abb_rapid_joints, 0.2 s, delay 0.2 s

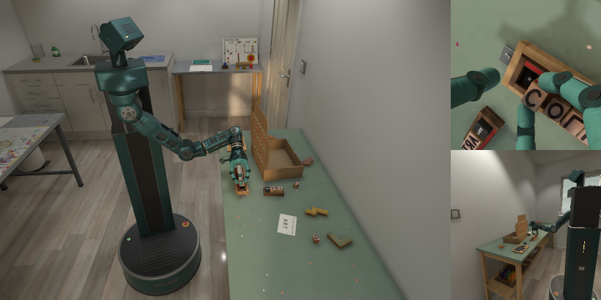R joints -86 35 74 -69 -108 -95, 274 455 57, 44 -2 -90, -84 35 -42, 37, tips 0 -36 152, 20 11 156, -19 11 155. Torso joints 605. Base. Camera 1223 48 929, -79 27 -55, 33 94 -1
MoveAbsJ [-86.0,35.5,73.8,-69.2,-107.8,-94.9], vmax, fine, tool0;
g_MoveTo 37.2;
Set_thumb [0.0,-36.3,152.2];
Set_index [19.8,11.4,155.7];
Set_middle [-18.7,10.8,155.3];
Set_torso [604.6];
Set_base [0.0,0.0,0.0];

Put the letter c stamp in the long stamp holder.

MoveAbsJ [-85.0,39.0,67.7,-67.3,-108.4,-98.5], vmax, fine, tool0;
g_MoveTo 22.4;
Set_thumb [0.0,-36.4,152.3];
Set_index [13.3,7.7,153.7];
Set_middle [-11.5,7.3,152.8];
Set_base [-0.1,0.0,0.0];
